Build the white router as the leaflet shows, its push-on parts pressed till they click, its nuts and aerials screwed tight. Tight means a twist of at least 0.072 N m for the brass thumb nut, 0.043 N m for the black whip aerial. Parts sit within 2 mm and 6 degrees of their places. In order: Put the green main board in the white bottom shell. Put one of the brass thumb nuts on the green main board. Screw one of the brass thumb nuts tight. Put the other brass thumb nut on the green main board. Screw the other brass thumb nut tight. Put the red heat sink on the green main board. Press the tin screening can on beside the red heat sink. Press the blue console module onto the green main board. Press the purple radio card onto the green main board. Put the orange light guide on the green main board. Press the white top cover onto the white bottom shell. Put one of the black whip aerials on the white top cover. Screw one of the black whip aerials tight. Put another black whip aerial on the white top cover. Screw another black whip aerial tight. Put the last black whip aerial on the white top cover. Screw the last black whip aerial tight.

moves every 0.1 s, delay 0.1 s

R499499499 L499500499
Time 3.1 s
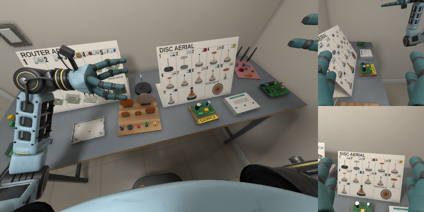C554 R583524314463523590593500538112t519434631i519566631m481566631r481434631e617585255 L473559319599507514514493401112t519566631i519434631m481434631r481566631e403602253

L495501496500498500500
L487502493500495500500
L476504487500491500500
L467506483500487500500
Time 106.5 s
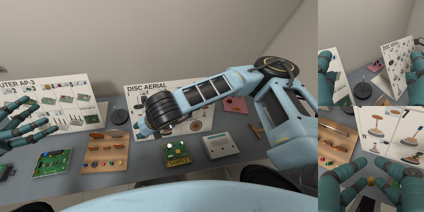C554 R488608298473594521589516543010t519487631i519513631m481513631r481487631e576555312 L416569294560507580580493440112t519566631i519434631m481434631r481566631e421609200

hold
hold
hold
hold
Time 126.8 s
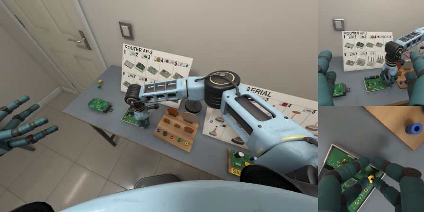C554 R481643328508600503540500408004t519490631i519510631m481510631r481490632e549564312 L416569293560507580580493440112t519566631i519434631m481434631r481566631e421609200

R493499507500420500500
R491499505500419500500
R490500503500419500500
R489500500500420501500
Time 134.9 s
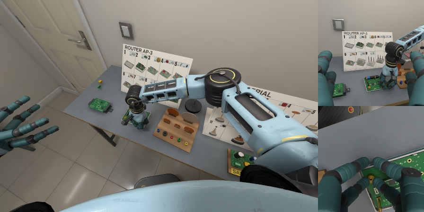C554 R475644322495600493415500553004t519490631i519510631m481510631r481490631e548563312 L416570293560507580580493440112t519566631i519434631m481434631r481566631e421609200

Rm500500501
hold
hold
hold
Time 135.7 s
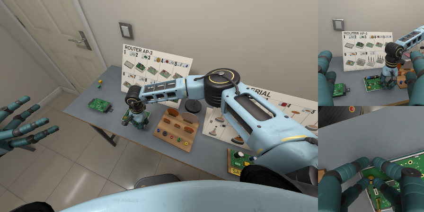C554 R474644323494600494433500574004t519490631i519510631m481509631r481490631e548564312 L416570294560507580580493440112t519566631i519434631m481434631r481566631e421609200

R497503511500580500500e500499500
R499503511500581501500e498499501
R501503512500582501500
R504503511500582501500
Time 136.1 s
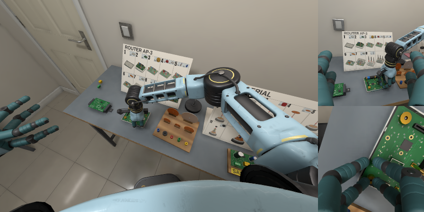C554 R473644327492600501511500599004t519490631i519510631m481509631r481490631e548562313 L416569294560507580580493440112t519566631i519434631m481434631r481566631e421609200

R506503510501582501500
R509503509501582500500
R510503507501582500500
R512503505501582500500
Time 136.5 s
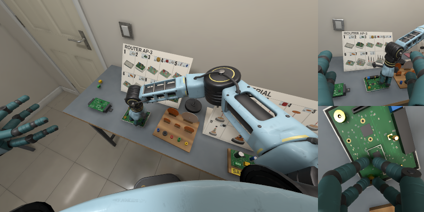C554 R475643330496600507583500556004t519490631i519510631m481509631r481490631e548562313 L416569294560507580580493440112t519566631i519434631m481434631r481566631e421609200

R512503503501582500500
R513503500501582500500
R513503498501582500500m500501501
R512503495501582500500
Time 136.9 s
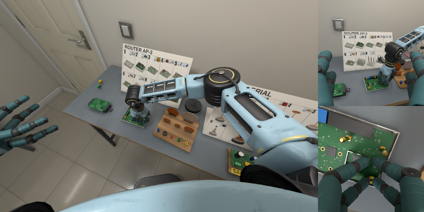C554 R478643330502600508597500474004t519490631i519510631m481510631r481490631e548563312 L416569294560507580580493440112t519566631i519434631m481434631r481566631e421609200

R511503493501582500500
R509503491501582499500
R507503490500582499500
R505503489500582499500
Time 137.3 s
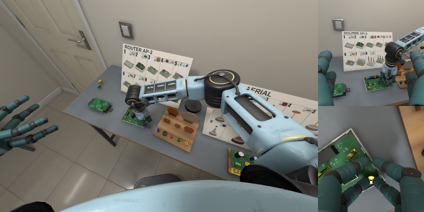C554 R481643328508600503543500410004t519490631i519510631m481510631r481490631e548565312 L416569294560507580580493440112t519566631i519434631m481434631r481566631e420609200

R503503488500582499500
R500503488500582499500
R498503488500582499500
R495503489500582499500m500499500
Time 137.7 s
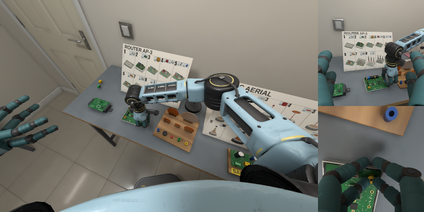C554 R481643325508600496460500408004t519490631i519510631m481510631r481490631e549568312 L416569294560507580580493440112t519566631i519434631m481434631r481566631e420609200

R493503491500581499500
R492502493500578500500
R494500495500558500500
R498497497499531500500
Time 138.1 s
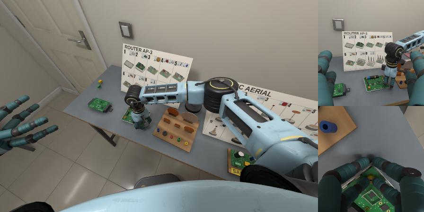C554 R478643322503600492406500465004t519490631i519510631m481509631r481490631e550571311 L416569294560507580580493440112t519566631i519434631m481434631r481566631e420609200

R503497500499492500500
R507497502499459500500
R509498505500436500500
R509499506500426500500
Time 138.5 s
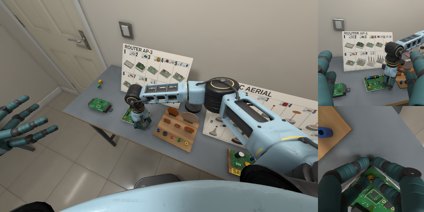C554 R480643322505600492417500444004t519490631i519510631m481509631r481490631e550570311 L416569293560507580580493440112t519566631i519434631m481434631r481566631e421609200

R508499508500422500500
R506499510500420500500
R503499511500419500500
R501499511500419500500
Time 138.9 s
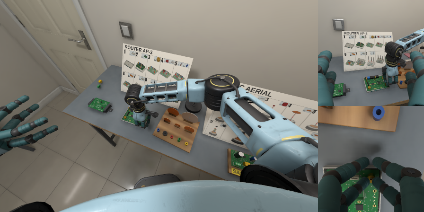C554 R482643326509600498487499401004t519490631i519510631m481509631r481490631e549567312 L416569293560507580580493440112t519566631i519434631m481434631r481566631e421609200

R498500510501419500500
R496499510501420500500
R494499509501420500500
R492499507500420500500e498490501
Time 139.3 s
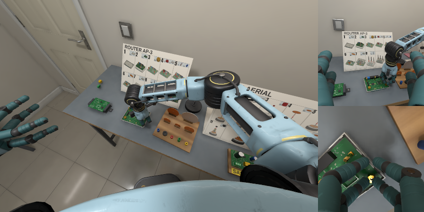C554 R480643329507600506566500425004t519490631i519510631m481509631r481490631e548565312 L416569293560507580580493440112t519566631i519434631m481434631r481566631e421609200

R491500505500420500500
R490500503500420500500
R490500500500419501500
R490499497500419501500
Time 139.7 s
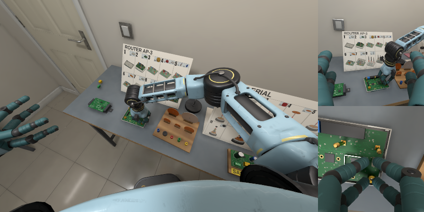C554 R477643331501600508600499501004t519490631i519510631m481509631r481490631e548563312 L416569293560507580580493440112t519566631i519434631m481434631r481566631e421609200

R491499495500419501500
R492499493500420501500
R493499491500420501500
R495499490500420501500
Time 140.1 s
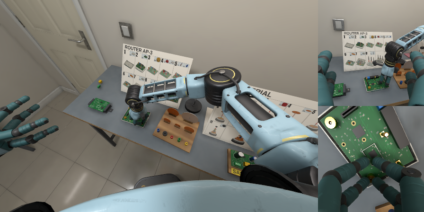C554 R474643329494600505564500577004t519490631i519510631m481509631r481490631e548562312 L416569293560507580580493440112t519566631i519434631m481434631r481566631e421609200

R497499489500419501500
R499500488500419501500
R502500488500419500500
R504500488500420500500
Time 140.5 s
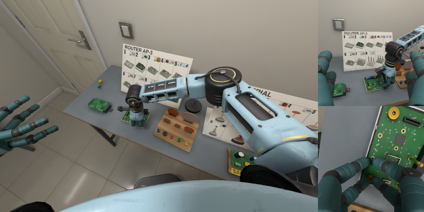C554 R473643325491600499484500599004t519490631i519510631m481509631r481490631e549563312 L416569293560507580580493440112t519566631i519434631m481434631r481566631e421609200

R507500489500420500500
R508502490500424500500
R507504493499443500500
R505505496
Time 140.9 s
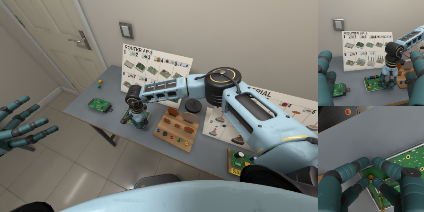C554 R475643322495600493418500557004t519490631i519510631m481509631r481490631e548563312 L416569293560507580580493440112t519566631i519434631m481434631r481566631e421609200

R503504498499485500500
Rm500501500
hold
hold
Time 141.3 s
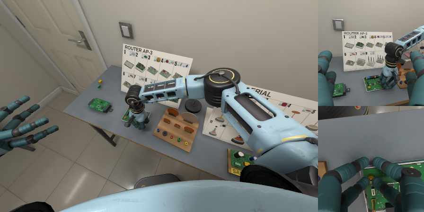C554 R475644322496600492411500545004t519490631i519510631m481509631r481490631e548563312 L416569294560507580580493440112t519566631i519434631m481434631r481566631e421609200

R501503499
hold
R500503499500505500500r500500499
R498503501500525500500
R495503504500548501500m500501501
R494503507500566501500
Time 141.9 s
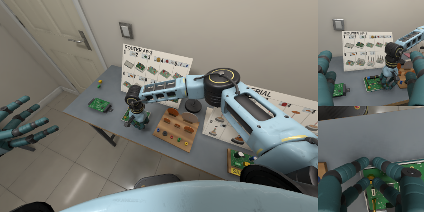C554 R474644322496600493417500555004t519490631i519510631m481509631r481490630e548563312 L416569294560507580580493440112t519566631i519434631m481434631r481566631e421609200

R495502509500576501500r500500501
R497502510500580501500m500502501r500501501
R499502511500581501500e500499500
R501503511500582501500r500501501e500499500
